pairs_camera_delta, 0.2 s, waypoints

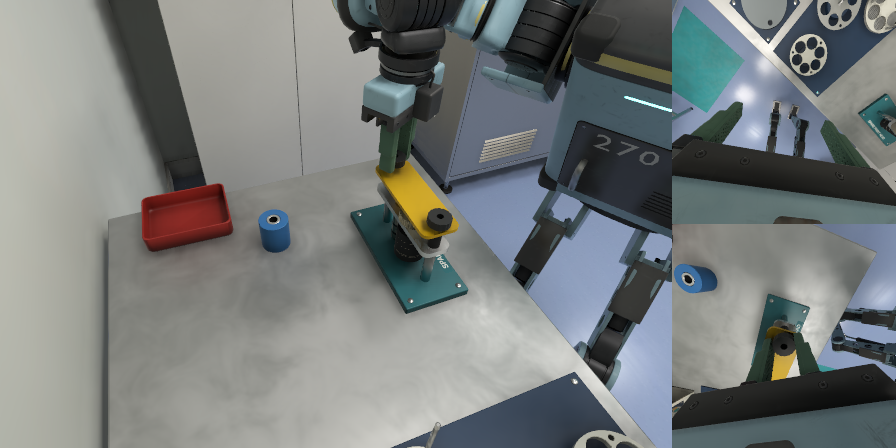R 82 -94 596, -1 71 70, 63 -54 56, 28. L 364 83 308, -1 71 71, -78 -45 44, 110. Base. Camera 491, 1 -71 -71

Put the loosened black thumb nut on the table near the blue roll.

R: position x=+0 y=+0 z=+0 rotation rx=+0.0 ry=-2.5 rz=-2.5 grip=-28 | L: position x=+0 y=+0 z=+0 | base forward=+0 left=+0 turn_left=+0.0
